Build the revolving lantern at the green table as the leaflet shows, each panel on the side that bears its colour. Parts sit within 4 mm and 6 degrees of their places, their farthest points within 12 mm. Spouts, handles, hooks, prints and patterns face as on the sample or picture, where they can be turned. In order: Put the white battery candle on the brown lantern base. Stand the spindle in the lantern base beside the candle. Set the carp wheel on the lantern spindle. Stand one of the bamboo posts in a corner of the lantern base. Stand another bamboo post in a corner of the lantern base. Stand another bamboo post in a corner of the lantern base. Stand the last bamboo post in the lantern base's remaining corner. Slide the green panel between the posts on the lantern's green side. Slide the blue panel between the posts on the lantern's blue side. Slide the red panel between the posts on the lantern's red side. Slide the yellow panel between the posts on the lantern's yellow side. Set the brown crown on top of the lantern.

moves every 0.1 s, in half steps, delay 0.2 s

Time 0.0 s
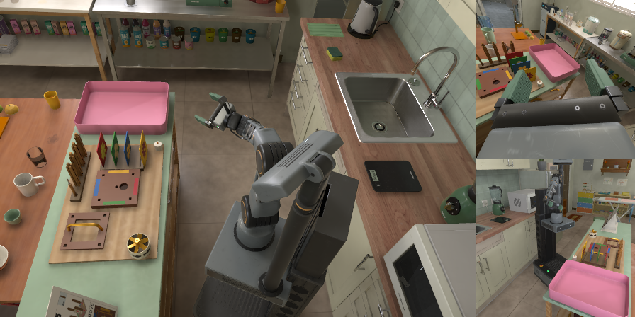C551 R487728503417507555548460578094e542681406

hold
B500500498
B500500491
B500500482
B500500473
R502500501 B500500465
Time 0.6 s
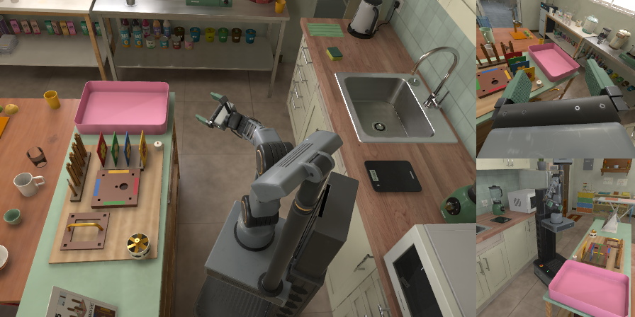C551 R490728505418507557550460577094e542681406

B500500457
B500500450
B500500444
B500500439
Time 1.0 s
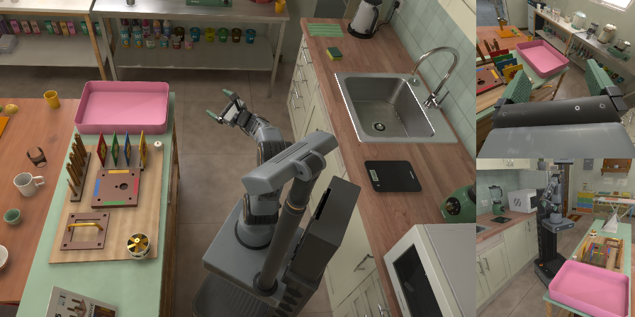C551 R503728512426507567559460570094e542681407

B500500434
R502500501 B500500429
B500500424
B500500422
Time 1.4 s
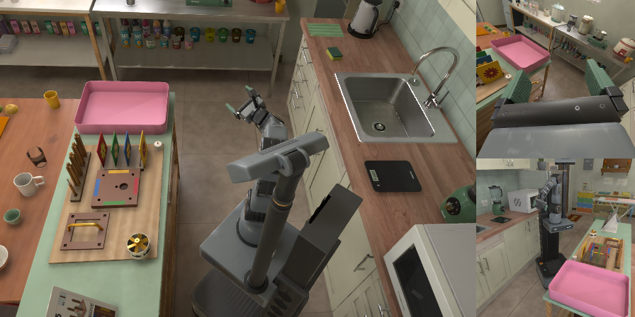C551 R525728521441507580572460557094e543681410

B500500420
B500500419
B500500419
B500500420
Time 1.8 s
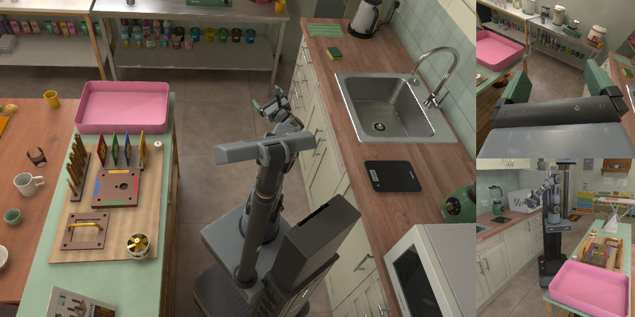C551 R554728525462507592584460537094e544681413

B500500422
B500500425
B500500429
B500500433
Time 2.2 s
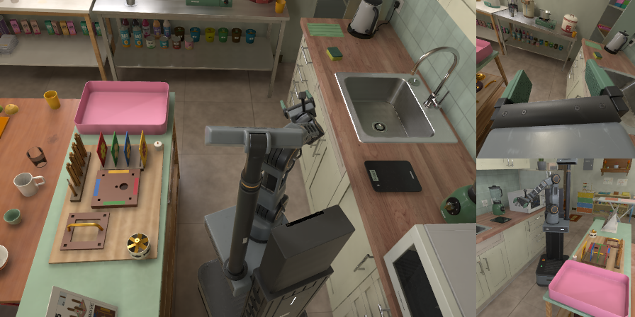C551 R582728522485507599590460516094e546681416

B500500438
B500500445
R499500502 B500500452
B500500459
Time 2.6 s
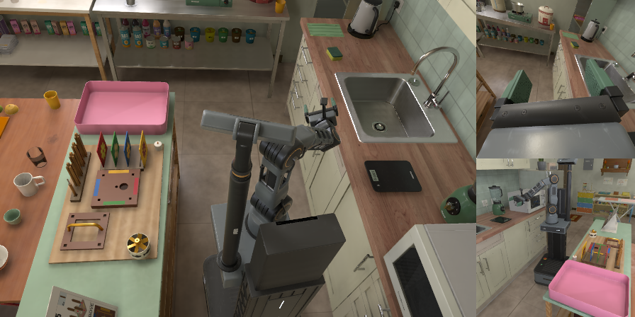C551 R601728515502507600592460500094e547681417

B500500467
B500500475
R498500499 B500500483
R497500501 B500500491
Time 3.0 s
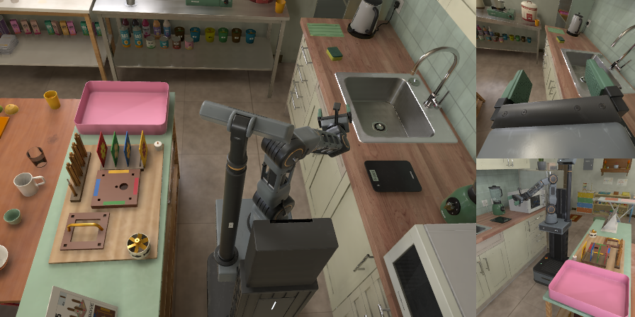C551 R615728509515507599591460489094e549681418

B503500498
B510500501
B519500501
B528500501
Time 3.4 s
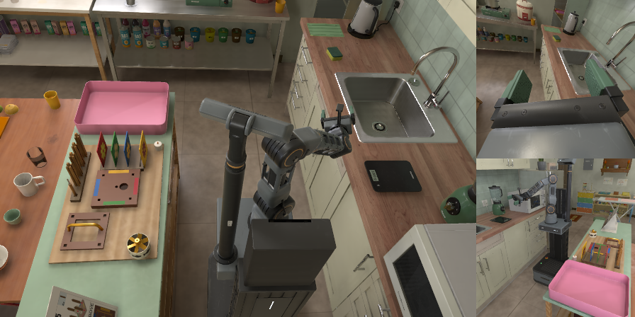C551 R616728509517507598591460487094e549681420

B537500500
B545500500
B552500500
B558500500
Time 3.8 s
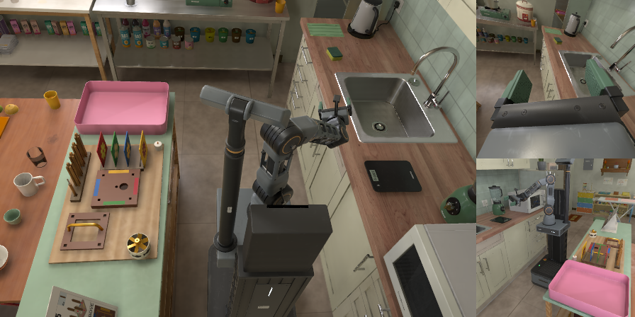C551 R615728525517507598591460487094e548681436

B562500500
B565500500
B567500500
B567500500
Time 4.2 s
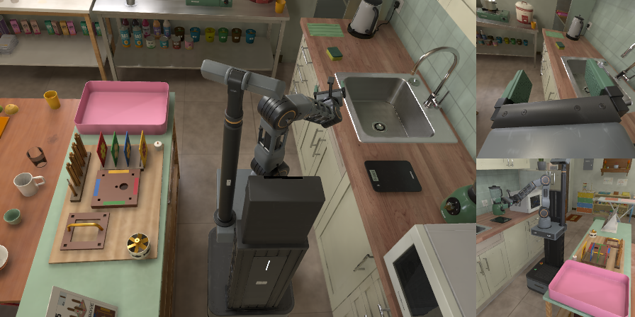C551 R614728552517507598591460487094e546681463

B566500500
B564500500
B561500500
B556500500
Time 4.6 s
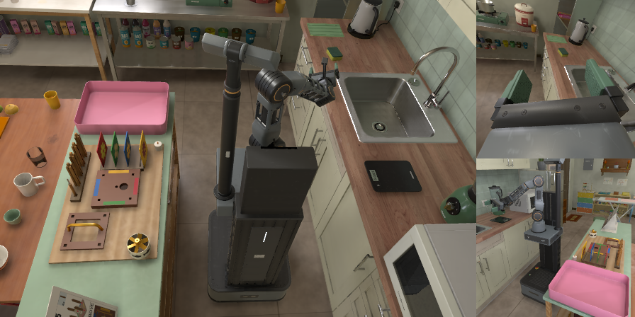C551 R612728582517507598591460487094e545681492

B549500500
B542500500
B534500500
B526500500
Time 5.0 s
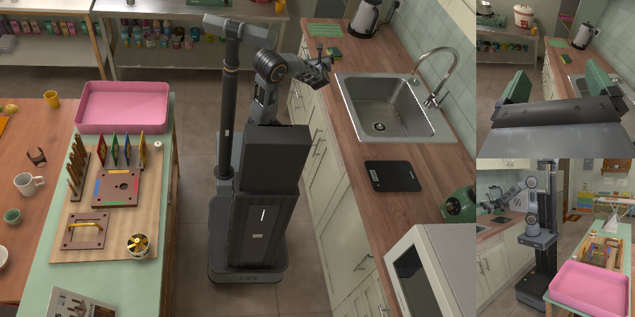C551 R611728602517507598591460487094e544681510

B516500500
B507500501
B502500503
B501500509
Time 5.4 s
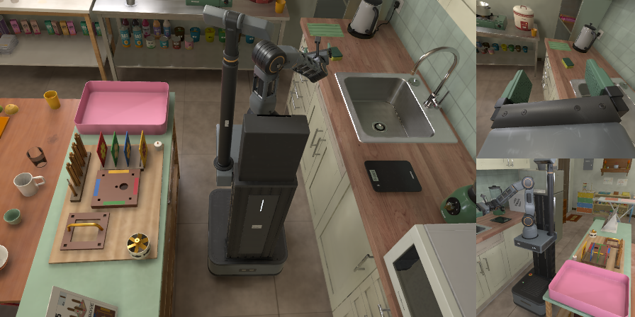C551 R611728613517507598591460488094e543681522

B503500516
B505500524
B506500530
B507500536
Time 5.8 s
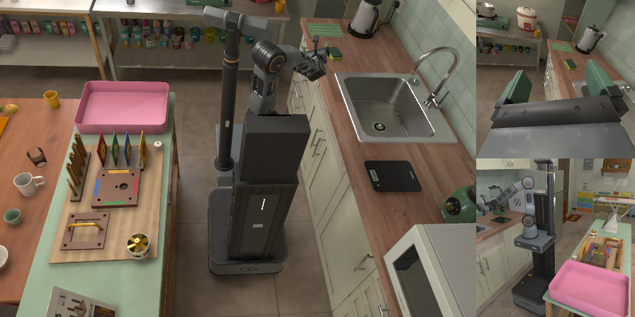C551 R606728616512507599591460491094e543681523

R498500499 B509501541
R497500501 B510501547
B511501552
B512501557
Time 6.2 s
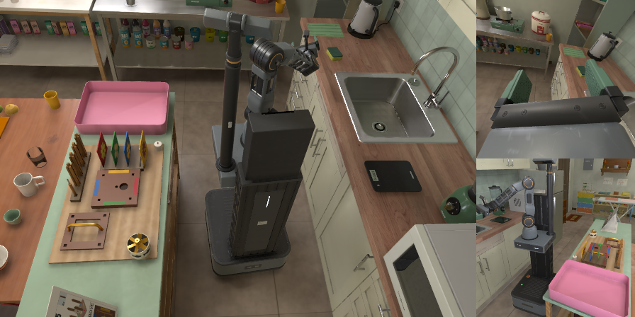C551 R594728625502507600592460501094e541681525

B514501562
B515501566
B515501570
B515501573
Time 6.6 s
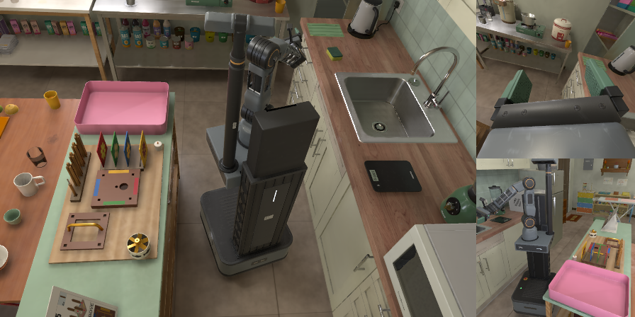C551 R568728638481507598589460520094e537681530

B516501576
B517502579
R497500501 B518502581
B518502581
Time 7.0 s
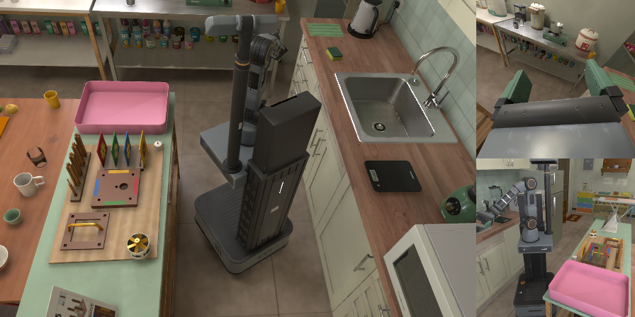C551 R537728646458507591582460541094e532681534

B517502580
B517502581
B517502581
R500500500 B518502581
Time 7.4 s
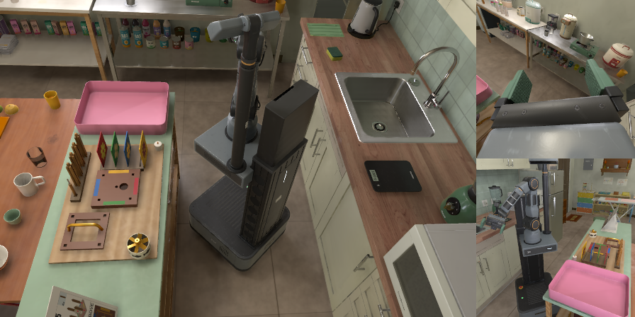C551 R501728646437507577569460560094e526681536

B517502579
B516502576
B516502574
B516502571
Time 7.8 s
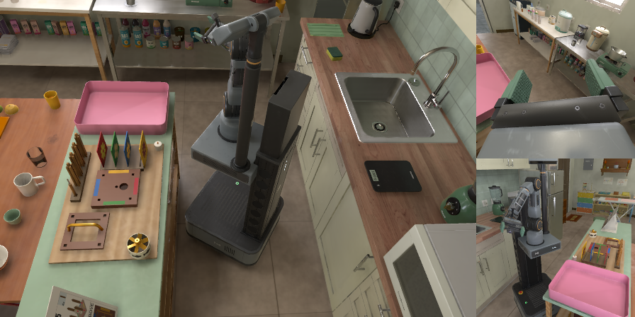C551 R468728637420507559552460575094e519681537

B514502567
B513502563
B512502559
B512501555
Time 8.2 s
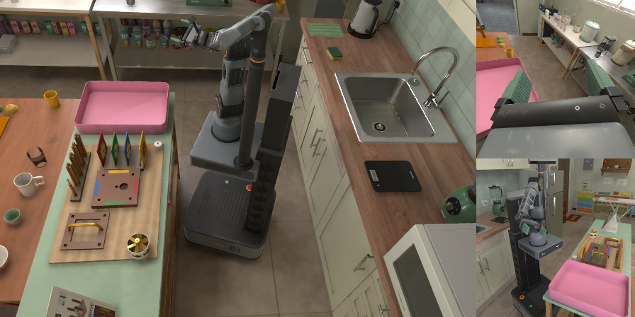C551 R442728624409507541535460585094e513681536

R502500501 B511501549
B509501544
B507501539
B506501533
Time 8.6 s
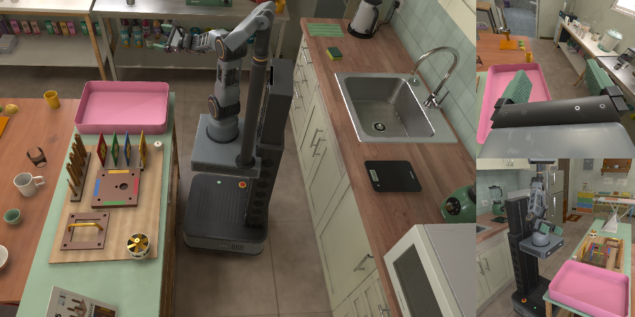C551 R425728611404507526521460589094e509681535

B505501527
R499500502 B504501520
B503501514
R501500503
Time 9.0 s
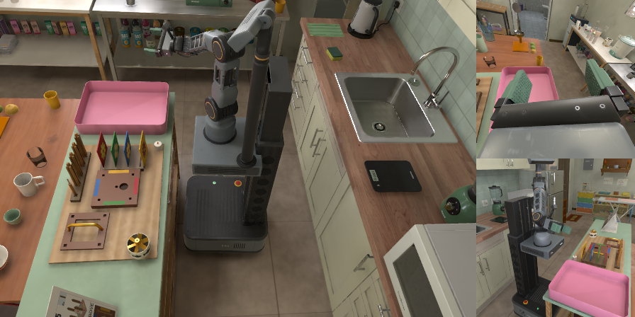C551 R418728603402507519514460590094e507681534

hold
hold
hold
hold
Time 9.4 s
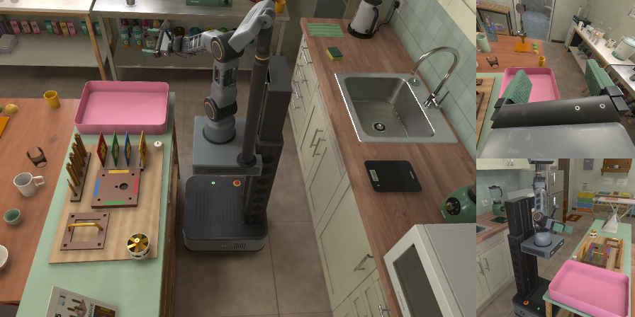C551 R417728602402507517513460591094e506681534

R498488495498502499460 B500500500
R494478487494504500500
R491494478484508496500
R490520475474512490500
R491532473469512486500
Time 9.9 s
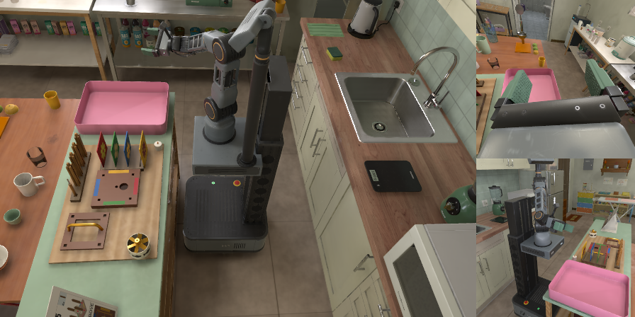C551 R416726600402508519515463592094e509682531

R492534471469514486500
R494536470469516486500
R495538468469516486500
R497536469469516486500
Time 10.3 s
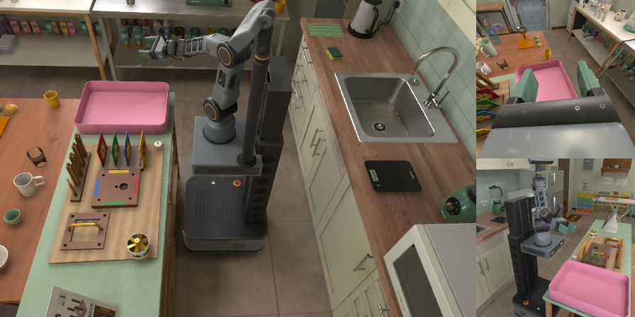C551 R414733594406523526522483596059e514683529

R497538469469518486500
R499538468471520487500
R499538468471520485500
R502538467473522486500
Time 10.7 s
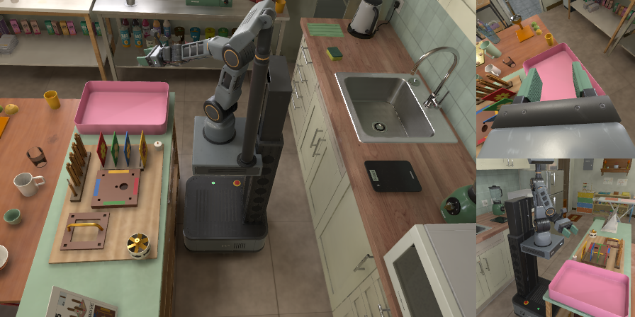C551 R413741587413539531534503594054e518683529

R502540467476522485500
R504542465477524483500
R504542465477526483500
R506542466480528484500
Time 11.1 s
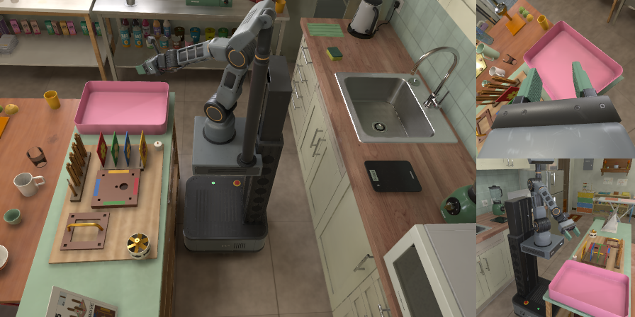C551 R414750580424555535551516584054e520683533

R506542466483528483500
R509542465486530480500
R511542466491530479500
R513542466494530481500
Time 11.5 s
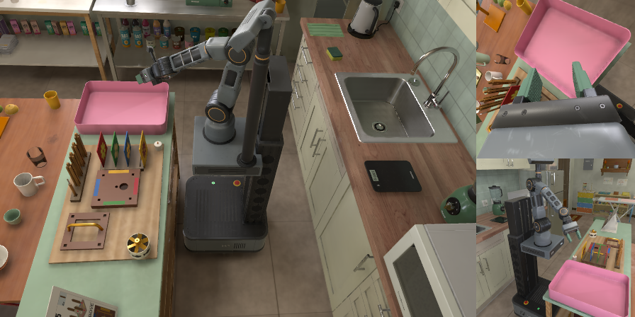C551 R416759572441570541570520568054e515682538

R515542467497532480500
R516544463502530477500
R518550458507524477500
R520564446505512487500
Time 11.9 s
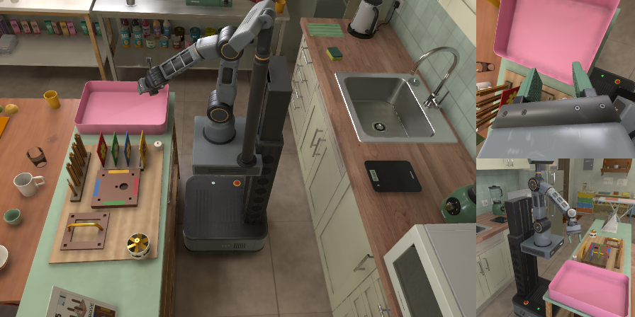C551 R419768565464579550587509549054e504681540

R521576433501504496500
R523580427
R523580427
R523580427
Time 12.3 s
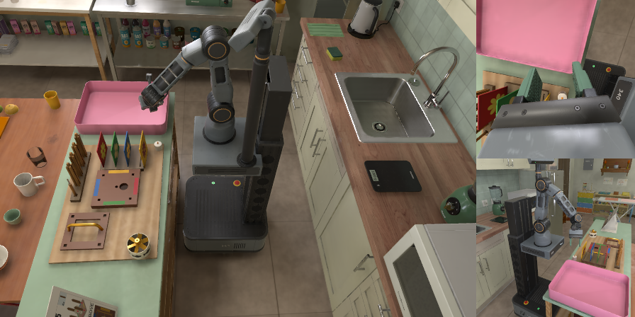C551 R423783552475579555591500541054e490682537

R522580429
R516574446
R510564467
R506544485
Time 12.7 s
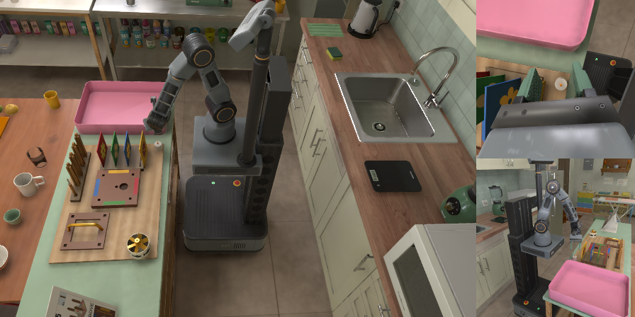C551 R428800537475579556591500541054e475687526

R502524494
R501512498
hold
hold
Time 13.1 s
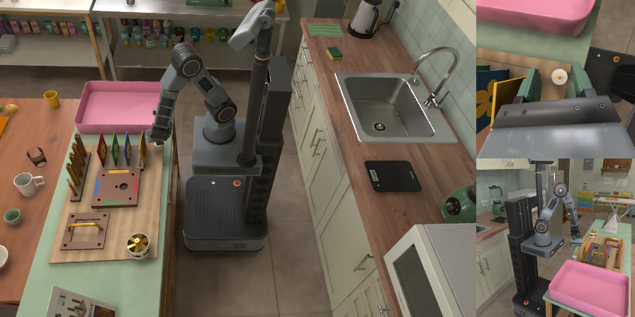C551 R429808534475580555591500541054e469691521

hold
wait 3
R500512504
R500524506
R500532504
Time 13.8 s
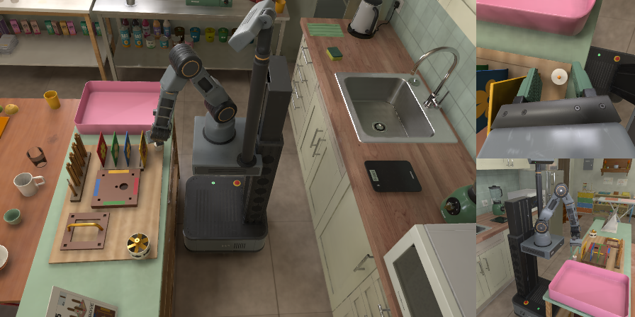C551 R429809534475580555591500541054e469691521

R501534503500500500491
R501530503
R501524503
R502514501
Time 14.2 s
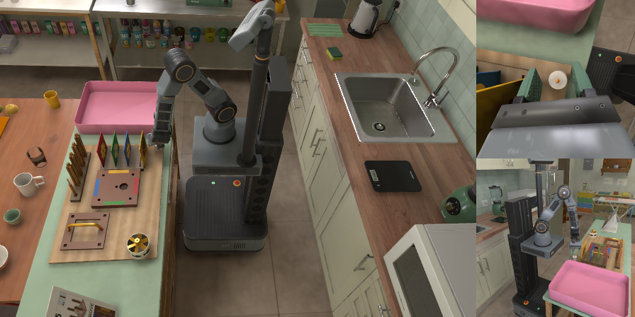C551 R429815535475580555591500541054e463695519

hold
hold
R500498500500500500460
R500500500500500500460
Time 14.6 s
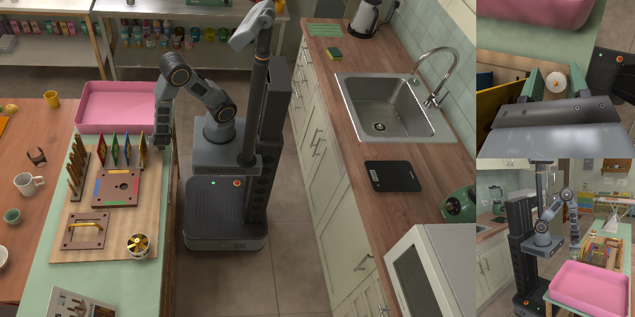C551 R430818535475580555591500541045e460697517

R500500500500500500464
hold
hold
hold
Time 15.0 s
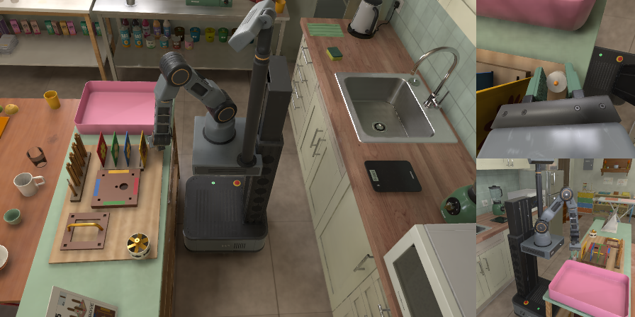C551 R430818535475580555591500541032e460697517

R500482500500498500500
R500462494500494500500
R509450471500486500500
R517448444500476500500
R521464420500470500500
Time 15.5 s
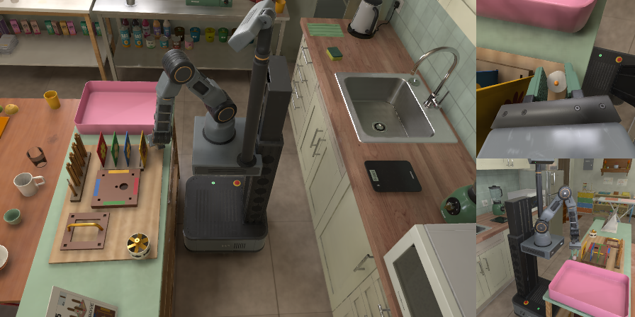C551 R430813534473580554590500544033e468692519

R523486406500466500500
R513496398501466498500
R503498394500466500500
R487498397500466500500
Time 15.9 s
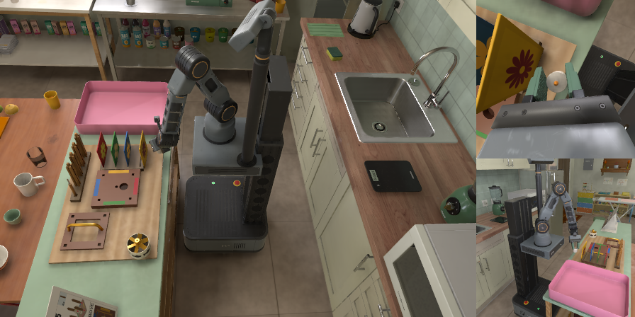C551 R435806516461580546577500564033e478690514

R472498400500464500500
R452498407498464499500
R435498416498464499500
R422498428500466500500
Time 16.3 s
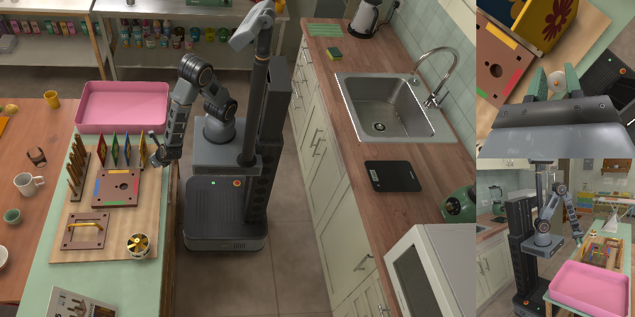C551 R431806493450580535557500582031e478692507

R412496439500466500500
R406496450498464499500
R409500459497466501500
R430516471499476502500
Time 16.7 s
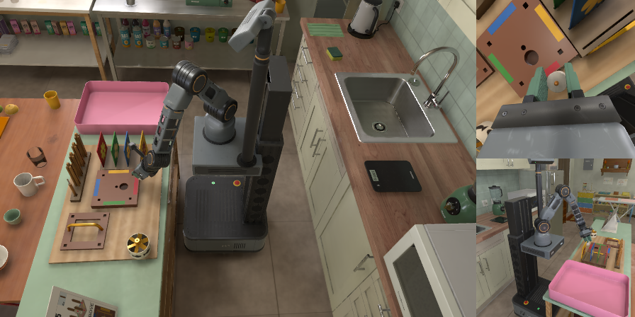C551 R413805478444580521534499594031e472697504

R455528483500486500500
R478526492
R492518499
R500508500499500502500
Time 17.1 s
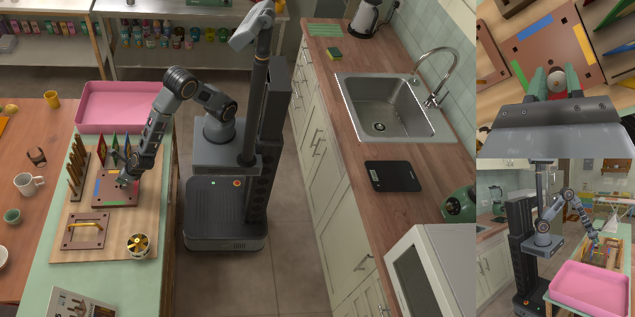C551 R400808472441580511519500598031e465702502

R500504500
hold
hold
hold
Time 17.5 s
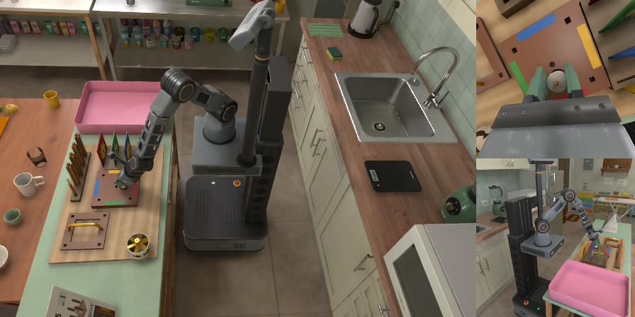C551 R400810472441580511518500598031e464703501

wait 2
R498502499
R496504499
R496508500
R497512501
R500516500
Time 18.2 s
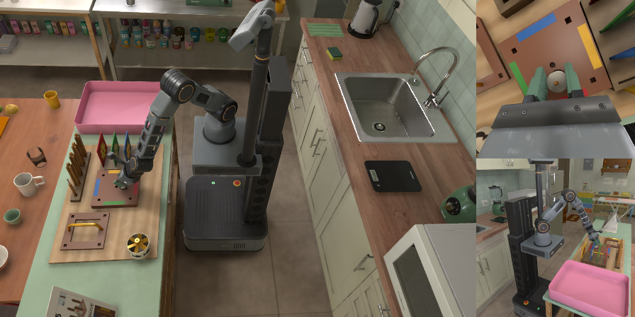C551 R399811472441580511519500598031e464704501

R500518500
R500522500
R500520500
R502512501
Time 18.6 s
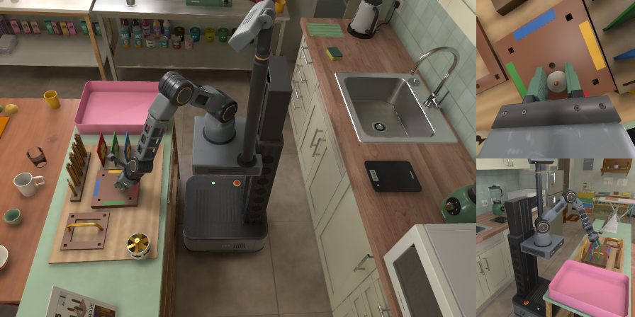C551 R399815472441580511519500598031e462706499

hold
hold
R500502500500500500518
hold
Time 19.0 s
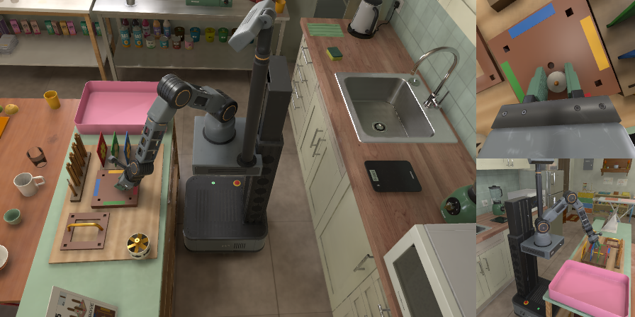C551 R399817472441580511519500598031e461707499

hold
hold
hold
hold
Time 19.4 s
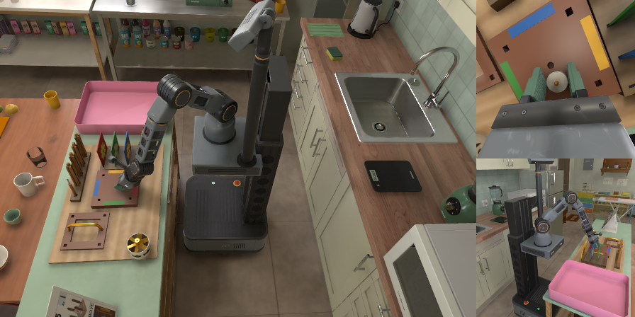C551 R399817472441580511519500598043e461707498

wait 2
R499480502
R497456501500500500485
R490432498
R477418493501500503500
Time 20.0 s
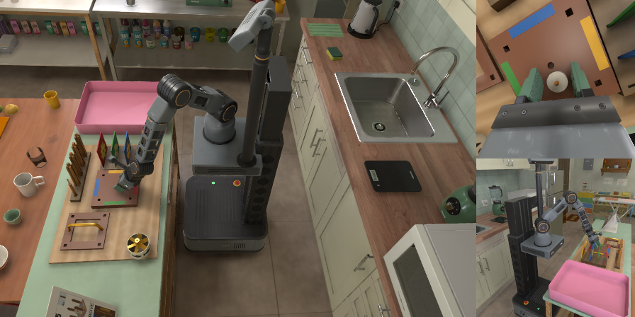C551 R399814472440580511519500598049e463704500

R449424487502500505500
R423438482502500505500
R409450476500500504500
R405456475500500506500
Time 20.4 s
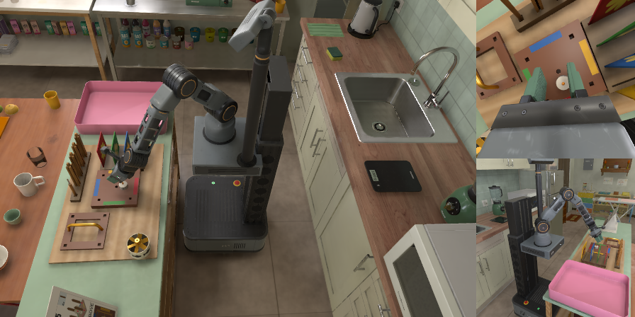C551 R391797470439578512519500598034e464701505

R405460475502500507500
R404462477502500507500
R404464477502500507500
R408470478501500509500
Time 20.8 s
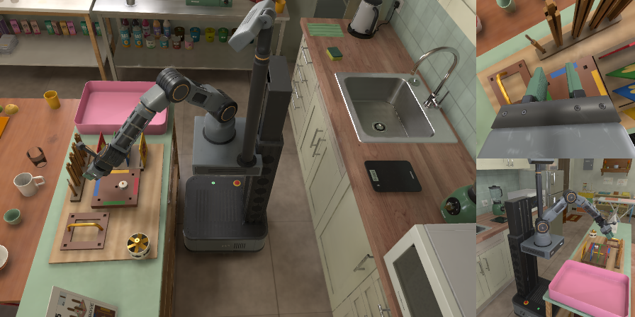C551 R370788464436575512519500598034e456708503

R432502483
R461532490
R482536496
R494524498
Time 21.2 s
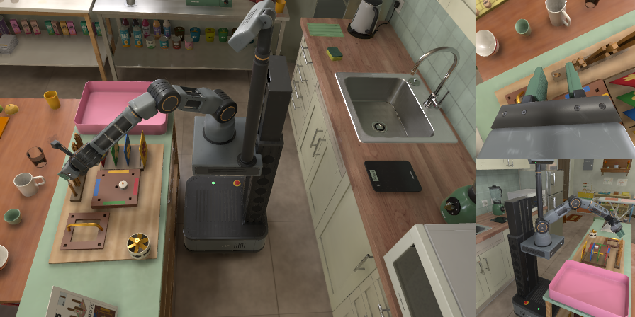C551 R353785460433573513519500598034e448719500

hold
hold
hold
hold
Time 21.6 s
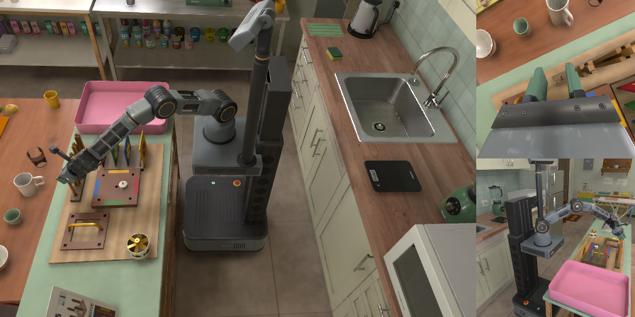C551 R351789459432573513519500598034e448721499

R500502500
hold
R500500500
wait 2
R500520500
R498540499
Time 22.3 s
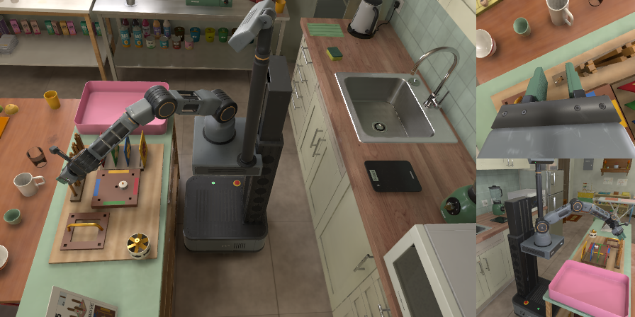C551 R351789459432572513519500598034e448721499

R496550499
R498548499500500500487
R500542500
R500534500
